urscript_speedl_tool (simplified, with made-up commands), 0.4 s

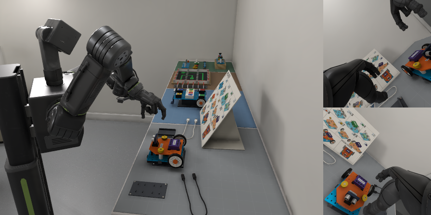R -40 441 979, 8 100 -2, 97 -8 -23, 70, tips 13 -2 105, 20 81 106, 6 81 106, -8 34 55, -18 33 50. L -40 498 1182, 54 83 -16, -79 56 23, 44, tips 12 -11 104, 20 -67 105, 6 -68 106, -8 -34 56, -18 -33 50. Base. Camera 645, -1 38 92, 100 1 0

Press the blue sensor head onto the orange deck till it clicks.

right: speedl(in_tool([-0.002, 0.004, 0.003, 0.00, 0.00, 0.00]), a=5)
right: rq_move(32)
right: set_thumb([0.000, 0.000, 0.000])
right: set_index([0.000, 0.000, 0.000])
right: set_middle([0.000, 0.000, 0.000])
right: set_ring([0.000, 0.000, 0.000])
right: set_little([0.000, 0.000, 0.000])
left: speedl(in_tool([0.000, 0.000, 0.000, 0.00, 0.00, 0.00]), a=5)
left: rq_move(118)
left: set_thumb([0.000, 0.000, 0.000])
left: set_index([0.000, 0.000, 0.000])
left: set_middle([0.000, 0.000, 0.000])
left: set_ring([0.000, 0.000, 0.000])
left: set_little([0.000, 0.000, 0.000])
set_base([0.000, 0.000, 0.000])
